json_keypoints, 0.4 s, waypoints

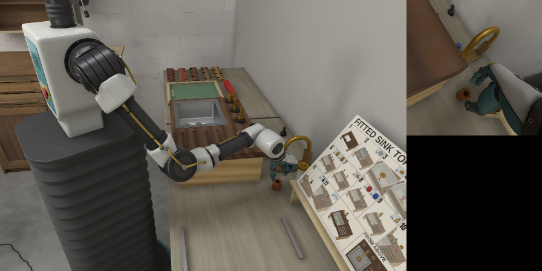R 546 -396 70, 0 0 -100, 100 0 0, 46, tips 15 16 124, 24 78 125, 6 77 125, -10 40 66, -21 39 59. Base. Camera -207 -891 786, 52 67 -54, 79 -61 1
{"arm": {"points": [546.3, -396.3, 190.2, 512.8, -396.3, 70.3, 578.8, -396.2, 70.1], "thumb": [14.5, 16.5, 124.0], "index": [23.7, 77.6, 125.0], "middle": [6.1, 77.4, 125.2], "ring": [-9.6, 40.0, 65.8], "little": [-21.0, 38.8, 59.3]}, "base": [0.0, 0.0, 0.000]}

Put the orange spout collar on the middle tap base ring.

{"arm": {"points": [546.8, -396.4, 143.2, 513.1, -396.4, 23.3, 579.5, -396.4, 23.0], "thumb": [14.6, 16.2, 124.0], "index": [23.7, 77.7, 125.0], "middle": [6.1, 77.5, 125.1], "ring": [-9.6, 39.5, 65.1], "little": [-20.9, 38.7, 59.3]}, "base": [-0.1, -0.1, 0.000]}
